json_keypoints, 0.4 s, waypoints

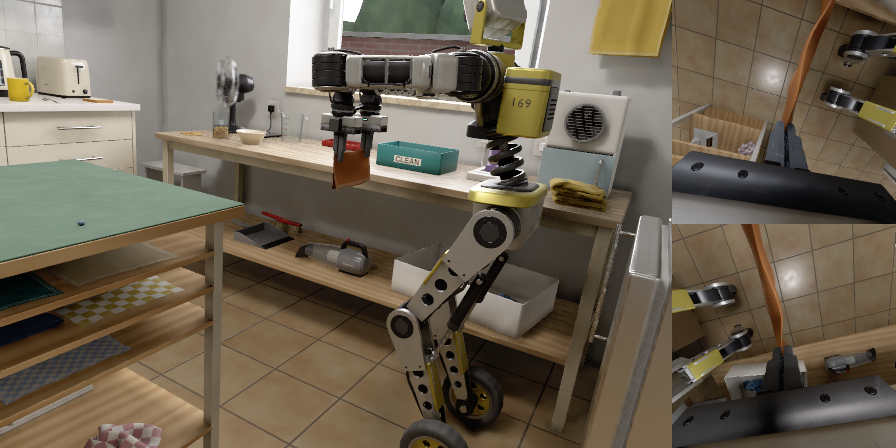R 401 -24 898, 0 0 -100, 100 -3 0, 2. L 408 131 898, 0 0 -100, -100 -3 0, 2. Base. Camera -337 1401 1121, 48 -83 -28, -85 -52 8
{"right": {"points": [400.3, -23.7, 1017.7, 389.5, -23.1, 897.7, 411.8, -23.9, 897.8]}, "left": {"points": [407.3, 131.2, 1018.4, 396.7, 130.5, 898.3, 419.2, 131.2, 898.4]}, "base": [0.0, 0.0, 0.000]}

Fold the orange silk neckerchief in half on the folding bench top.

{"right": {"points": [401.7, -23.7, 1017.0, 391.6, -23.2, 897.0, 411.9, -23.9, 897.0]}, "left": {"points": [408.5, 131.4, 1017.7, 396.4, 130.6, 897.7, 421.4, 131.5, 897.7]}, "base": [64.7, 0.0, 0.000]}
